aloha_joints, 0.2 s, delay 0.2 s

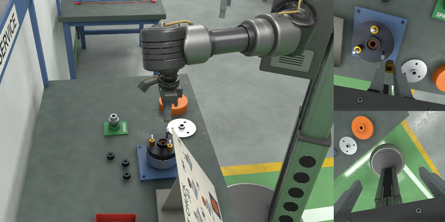R joints 116 14 -71 143 -83 34 -135, 299 -100 410, 0 0 -100, 0 -100 0, 110. L joints 98 46 -116 129 -70 -8 16, 396 298 176, 0 0 -100, 43 -90 0, 17. Torso joints 891. Base. Camera 130 1256 957, 21 -76 -61, -96 -29 3
[1.712, 0.799, -2.032, 2.254, -1.226, -0.143, 0.280, 0.15, 2.019, 0.246, -1.241, 2.493, -1.451, 0.602, -2.354, 1.00, 0.891, 0.000, 0.000, 0.000]

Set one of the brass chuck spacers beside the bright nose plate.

[1.551, 0.618, -2.023, 2.045, -1.159, -0.217, 0.259, 0.00, 2.021, 0.243, -1.239, 2.494, -1.450, 0.603, -2.349, 1.00, 0.891, 0.000, 0.000, 0.000]
